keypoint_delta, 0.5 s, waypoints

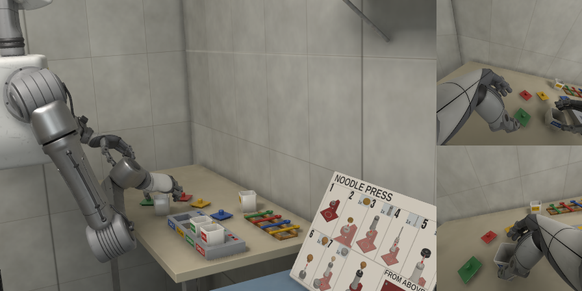R -224 538 1778, -13 68 72, 98 0 18, 73, tips 11 5 134, 25 95 136, 6 95 135, -11 95 131. L -375 452 1943, 53 70 -48, -67 0 -74, 63, tips 12 -11 134, 24 -91 136, 7 -90 135, -11 -91 131. Base. Camera 612, -1 21 98, 100 6 0

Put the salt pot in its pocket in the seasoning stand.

R499524503539501508462500494t503526497i500478498m500483499r500483500 L500500500502500504496500497t500500500i500500500m500500500r500500500 B500500500
